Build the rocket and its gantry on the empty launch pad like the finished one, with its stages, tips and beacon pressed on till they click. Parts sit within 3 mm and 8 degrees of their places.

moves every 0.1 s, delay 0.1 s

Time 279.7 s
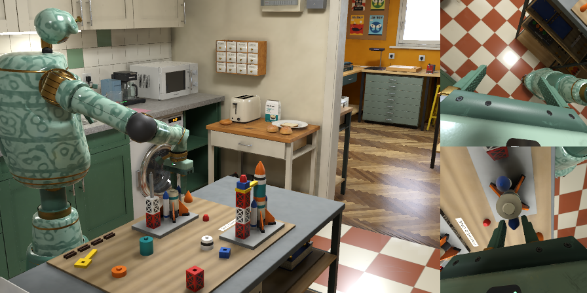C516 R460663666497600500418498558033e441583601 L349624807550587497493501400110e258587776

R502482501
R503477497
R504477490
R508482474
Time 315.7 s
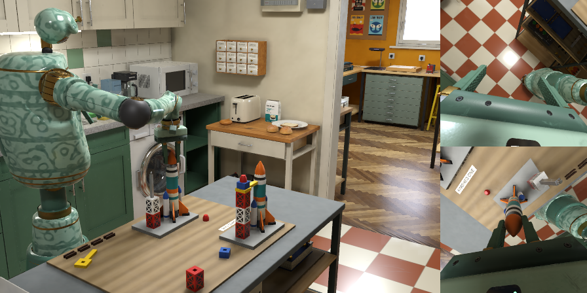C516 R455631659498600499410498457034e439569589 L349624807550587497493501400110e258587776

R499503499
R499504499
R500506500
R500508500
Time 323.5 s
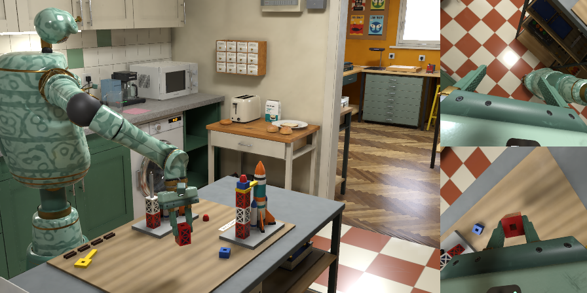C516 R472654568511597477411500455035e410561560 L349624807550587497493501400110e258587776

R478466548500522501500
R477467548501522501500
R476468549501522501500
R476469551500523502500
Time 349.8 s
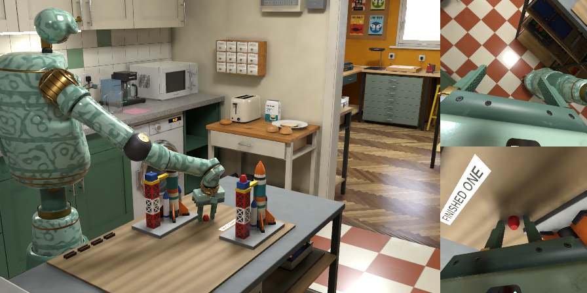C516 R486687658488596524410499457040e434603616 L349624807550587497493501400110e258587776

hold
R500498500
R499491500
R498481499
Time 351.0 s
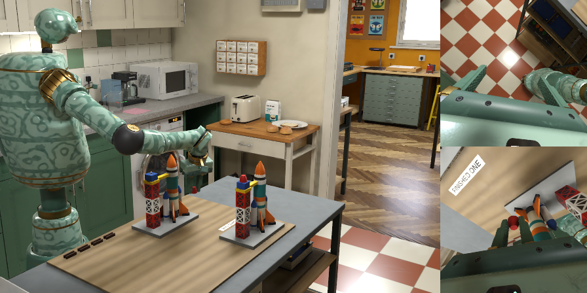C516 R474654652486597522416500446022e432589589 L349624807550587497493501400110e258587776

R476451490500492501500
R475453489500491501500
R468462486500490501500
R462472483500488501500
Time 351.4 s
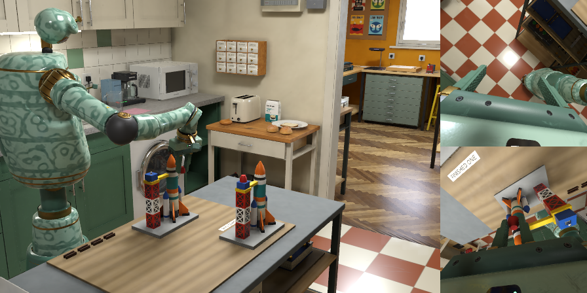C516 R464633648483597520423499436022e430578579 L349624807550587497493501400110e258587776

R459481482500487501500
R460488483500487501500
R466493486500489501500
R474497489500491501500
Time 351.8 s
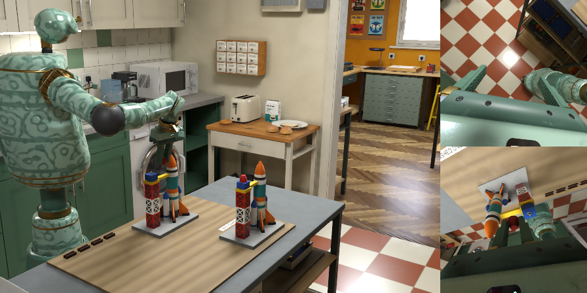C516 R447624640479597516436499423022e422569569 L349624807550587497493501400110e258587776

R484506493500494501500
R492514496
R498515499
R500512500
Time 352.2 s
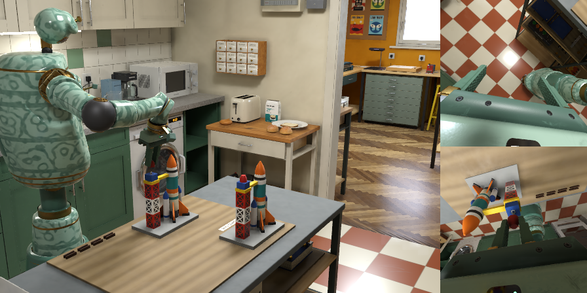C516 R439626637477596514443498418022e418566565 L349624807550587497493501400110e258587776

R500506500
hold
hold
R500500500
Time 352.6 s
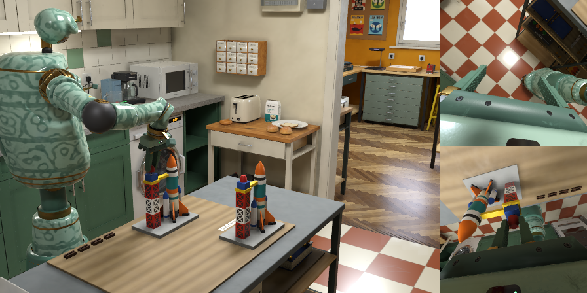C516 R439630637477596514443499418022e418567566 L349624807550587497493501400110e258587776

R500501500
R500503500
R500503500
R500503500
R500503500
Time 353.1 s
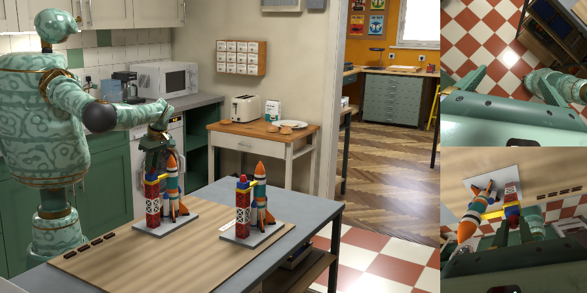C516 R439630637477596514443499418022e418567566 L349624807550587497493501400110e258587776

hold
hold
R500500500
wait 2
R499503500
R499506500
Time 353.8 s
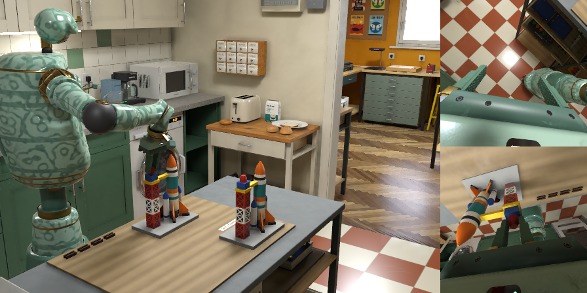C516 R439631637477596514443499418022e418567566 L349624807550587497493501400110e258587776

R499508500
R499511500
R498513500
R498514501
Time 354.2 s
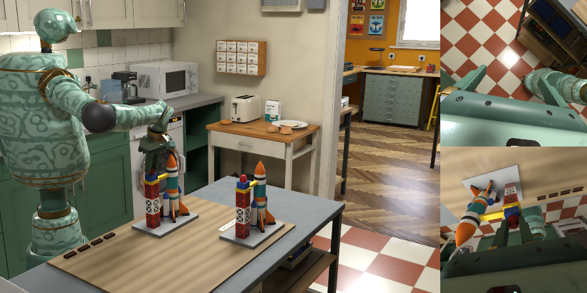C516 R439632637478596515443499418022e418567566 L349624807550587497493501400110e258587776

R498515501
R498515501500500501500
hold
hold
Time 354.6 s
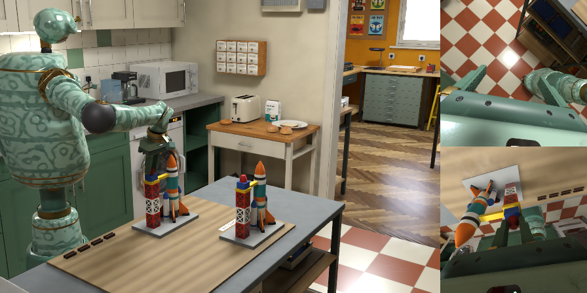C516 R439632637478596515443499418023e418568566 L349624807550587497493501400110e258587776

R499509500
R500505500
R500502500
R500501500500500500512
R500500500
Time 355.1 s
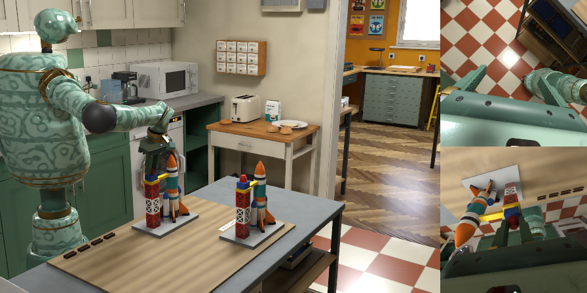C516 R439632637477596515443499418022e418568566 L349624807550587497493501400110e258587776

hold
hold
R500498500
R500492500
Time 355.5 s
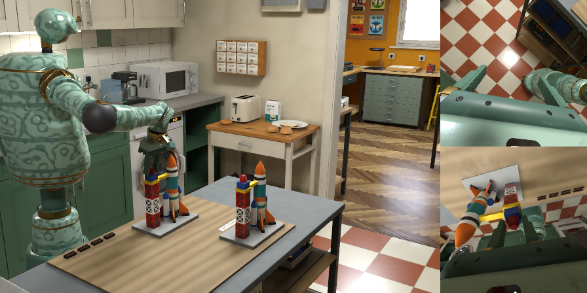C516 R439632637477596515443499418034e418568566 L349624807550587497493501400110e258587776

R500486500499500499500
R500487499497500497500
R500492499496500494500
R500496500495500492500
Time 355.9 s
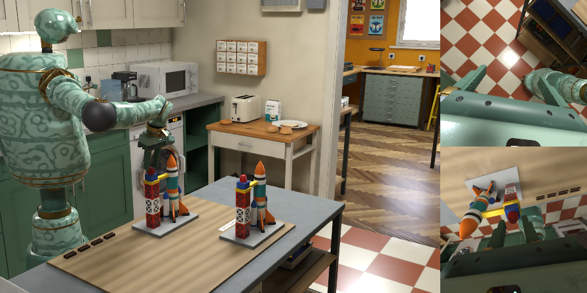C516 R439628637480597512443499418034e418566566 L349624807550587497493501400110e258587776

R501498500494500491500
R501499500494500492500
R500499500495500493500
R500499500496500494500
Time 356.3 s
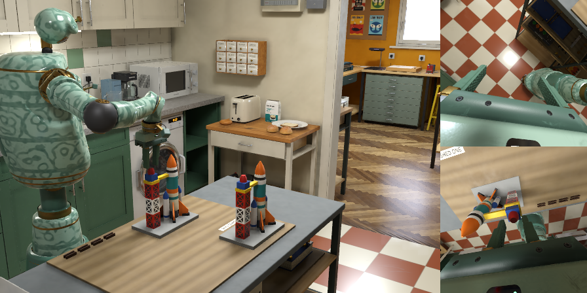C516 R439627637493600504443499418034e419567566 L349624807550587497493501400110e258587776

R500499500497500495500
hold
R500499500499500500500
hold
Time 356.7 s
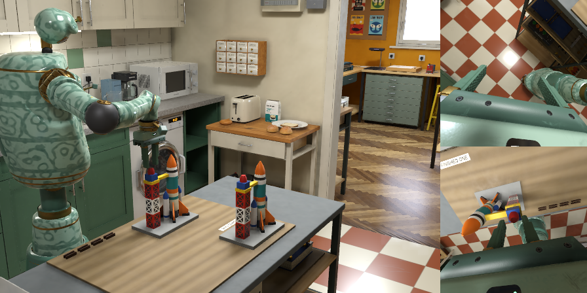C516 R439627637498600500443499418034e420568567 L349624807550587497493501400110e258587776

R500500499500500500465
hold
hold
hold
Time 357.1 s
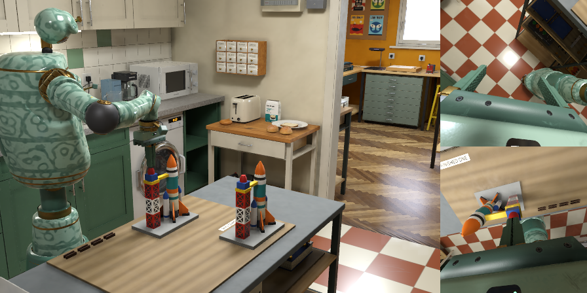C516 R439627636498600500443499418000e420568567 L349624807550587497493501400110e258587776

R500501500
R500503500
R500505500
R499507500
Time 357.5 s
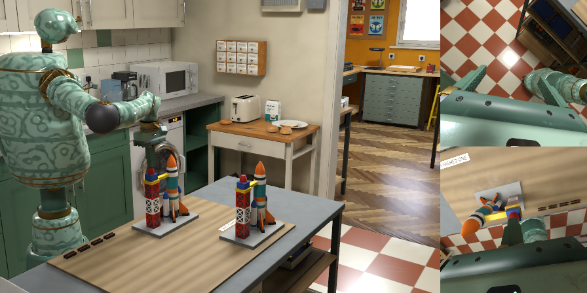C516 R439628636498600500443499418000e420568567 L349624807550587497493501400110e258587776

R499508500
R499509500
R499512500
R499515500
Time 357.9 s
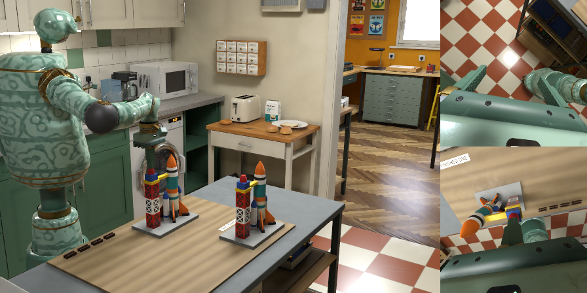C516 R439628636499600500443500418000e420568567 L349624807550587497493501400110e258587776

R499516500
hold
hold
R499511500
R499506500
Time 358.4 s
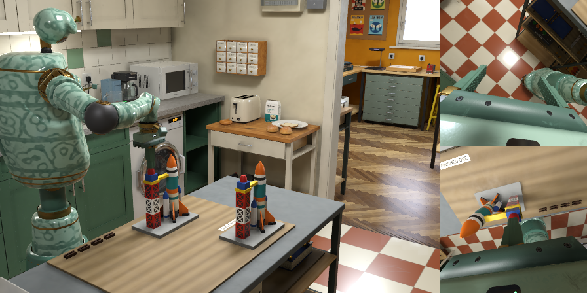C516 R439628636499600500443500418000e420568567 L349624807550587497493501400110e258587776

R499503500
R499500500
R499492500
R499482500
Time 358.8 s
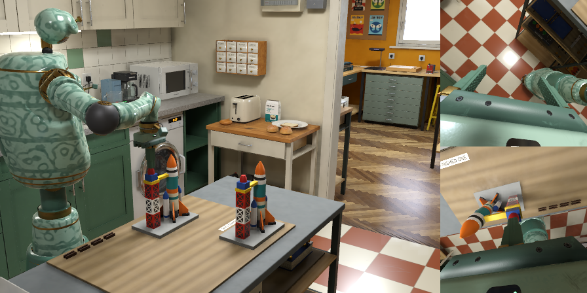C516 R439628636498600500443499418000e420568567 L349624807550587497493501400110e258587776

R500471500
R501463500500500500540
R500463500499500500540
R500466500500500500531
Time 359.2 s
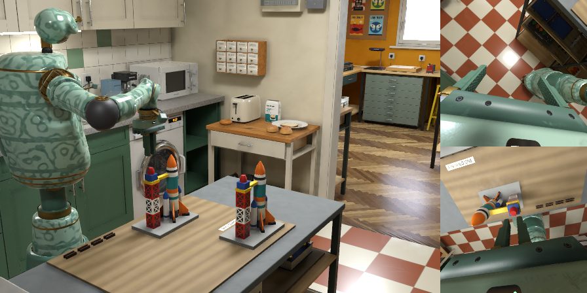C516 R439615636498600500443499418030e420565567 L349624807550587497493501400110e258587776

R500473500
R500482500
R500494500
R500502500
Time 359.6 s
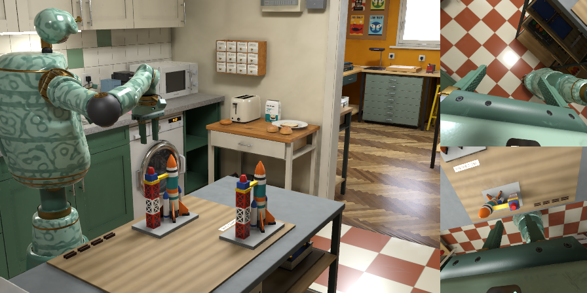C516 R439605636499600500443499418046e422563568 L349624807550587497493501400110e258587776

R500504500
hold
hold
hold
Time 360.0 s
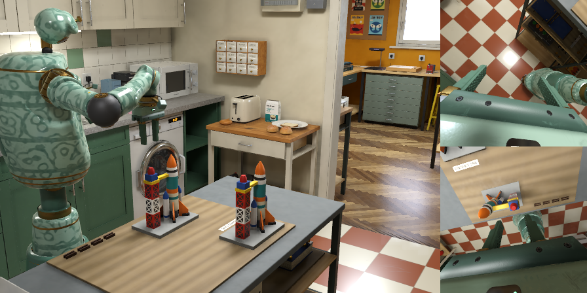C516 R439606636498600500443499418046e422563568 L349624807550587497493501400110e258587776

hold
hold
hold
hold
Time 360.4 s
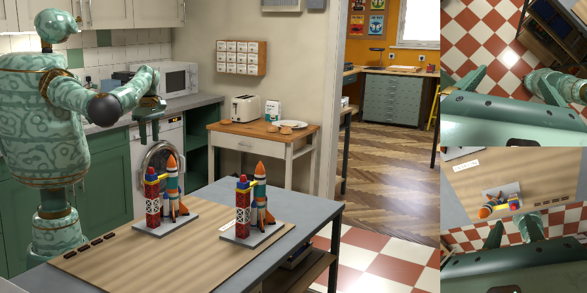C516 R439606636498600500443499418046e422563568 L349624807550587497493501400110e258587776

hold
hold
hold
hold
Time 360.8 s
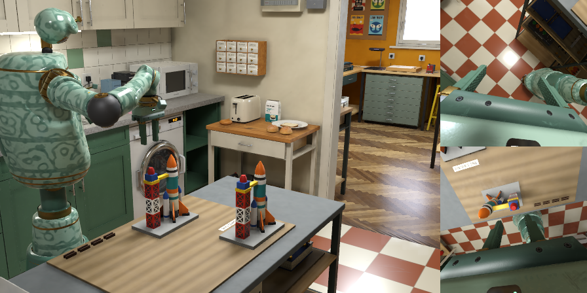C516 R439606636498600500443499418046e422563568 L349624807550587497493501400110e258587776

done
